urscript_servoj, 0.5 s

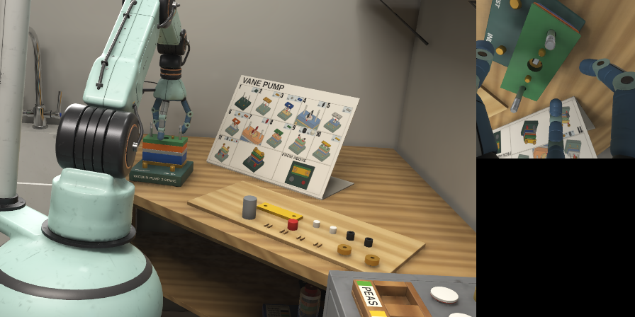R joints -34 40 69 -5 64 7, 498 346 130, 1 1 -100, 87 49 1, 92, tips 0 -82 145, 34 21 148, -35 21 148. Torso joints 275. Base. Camera -626 -762 558, 76 57 -31, 62 -78 7
servoj([-0.5998, 0.7003, 1.2099, -0.0804, 1.1084, 0.1229])
rq_move(89)
set_thumb([0.000, -0.082, 0.145])
set_index([0.034, 0.021, 0.148])
set_middle([-0.035, 0.021, 0.148])
set_torso([0.275])
set_base([0.000, 0.000, 0.0000])

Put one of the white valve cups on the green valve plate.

servoj([-0.6015, 0.6909, 1.2021, -0.0800, 1.1266, 0.1232])
rq_move(13)
set_thumb([0.000, -0.083, 0.146])
set_index([0.062, 0.036, 0.147])
set_middle([-0.062, 0.036, 0.147])
set_base([0.000, 0.000, -0.0002])
